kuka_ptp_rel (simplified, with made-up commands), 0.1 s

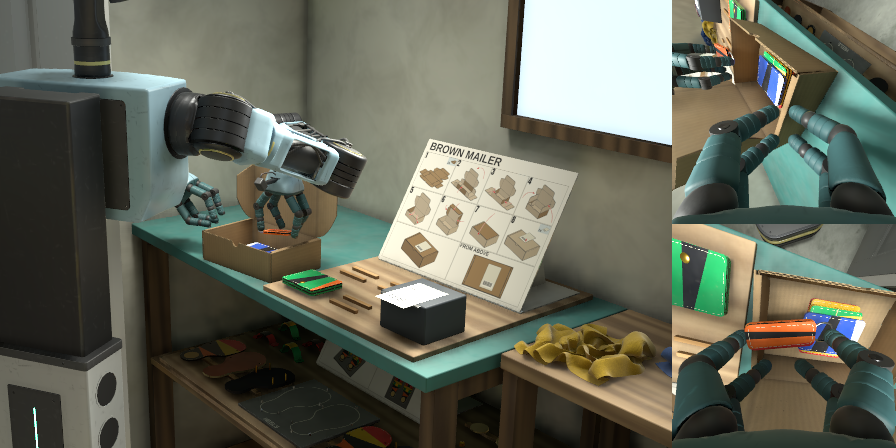R joints 62 32 -65 86 66 -96 -29, 519 -152 954, -1 0 -100, 24 97 0, 76, tips 19 -43 130, 19 49 131, -19 20 129, -19 -22 129. L joints 54 24 -55 54 107 -69 -83, 579 55 939, 0 -81 -58, 1 58 -81, 9, tips 19 13 131, 19 -13 131, -19 -13 131, -19 13 131. Torso joints 773. Base. Camera -1336 -968 1561, 90 34 -28, 35 -93 2

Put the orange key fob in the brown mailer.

R: PTP_REL {A1 0.81, A2 -3.97, A3 -0.30, A4 -5.31, A5 -0.86, A6 0.80, A7 0.93}
R: GRIP(61.1)
L: GRIP(9.9)
